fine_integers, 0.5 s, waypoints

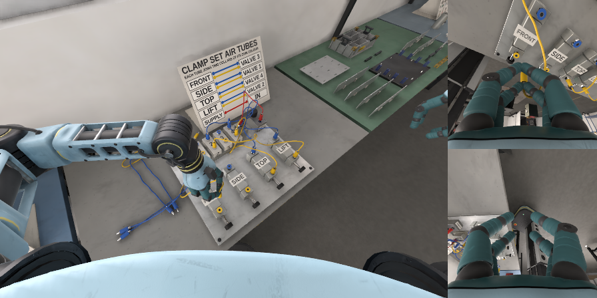R 444 -546 286, -8 12 -99, -83 -56 0, 25, tips 19 -20 131, 19 21 131, -19 20 131, -19 -21 131. L 288 40 180, -12 -28 -95, 92 -40 0, 0, tips 19 3 132, 19 -7 133, -19 -5 131, -19 9 132. Base. Head 2 57. Camera 123 0 656, 54 2 -84, 3 -100 0
44388,-54562,28642,-27129,14310,1988,2495,1857,-2034,13116,1857,2080,13123,-1857,2042,13107,-1857,-2066,13110,28823,3962,18008,24638,16223,-3862,0,1857,338,13193,1857,-659,13338,-1857,-456,13149,-1857,893,13160,0,0,0,268,10016

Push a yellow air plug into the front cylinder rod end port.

44384,-54583,28629,-27129,14308,1973,2463,1857,-2035,13113,1857,2084,13118,-1857,2044,13102,-1857,-2040,13105,26766,3606,14949,25123,15122,-4370,0,1857,-1256,12368,1857,1907,11858,-1857,1572,11998,-1857,-1306,12022,6,16,3,271,10017
